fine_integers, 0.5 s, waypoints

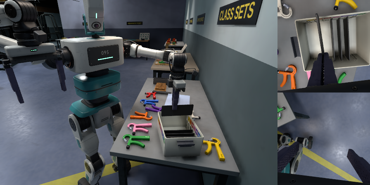R 291 -369 386, 0 0 -100, 0 -100 0, 128. L 514 165 195, -1 1 -100, 74 -67 -1, 3. Base. Camera 889 -494 606, -64 65 -40, 72 70 -1
29128,-36932,38599,31402,-14,14,12800,51442,16505,19487,-28572,-12760,48,278,0,0,0

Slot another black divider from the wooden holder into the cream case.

29100,-36910,38614,31417,-15,12,12800,52113,15856,19444,-28902,-12298,-18,0,-6,2,-2
